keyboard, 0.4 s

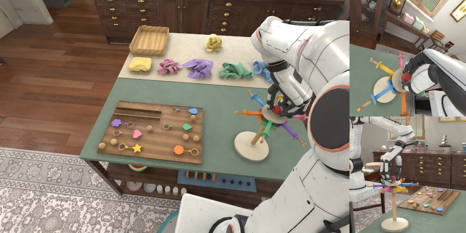R 397 502 431, 0 100 3, 84 1 -54, 25, tips 22 42 176, 34 88 178, 9 89 177, -14 61 80, -31 59 72. Base. Camera 1588, 0 79 62, 100 0 0

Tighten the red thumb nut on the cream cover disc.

> d1 r1 w2 e48 x15
